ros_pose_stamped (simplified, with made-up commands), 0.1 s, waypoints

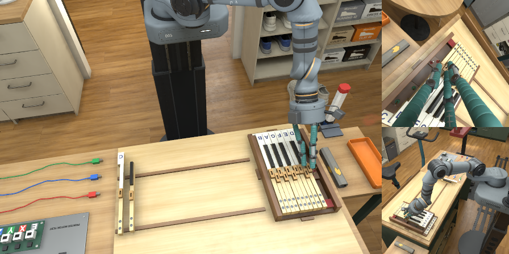R 600 365 104, 59 2 -81, 81 -1 59, 20. Camera 1039 -20 893, -64 3 -77, 13 99 -7
pose: {position: {x: 0.6003, y: 0.3653, z: 0.1041}, orientation: {x: 0.674, y: 0.670, z: 0.229, w: 0.211}}
gripper: {position: 0.0195}

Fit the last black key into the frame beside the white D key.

pose: {position: {x: 0.5977, y: 0.2681, z: 0.1157}, orientation: {x: 0.675, y: 0.671, z: 0.227, w: 0.208}}
gripper: {position: 0.0190}
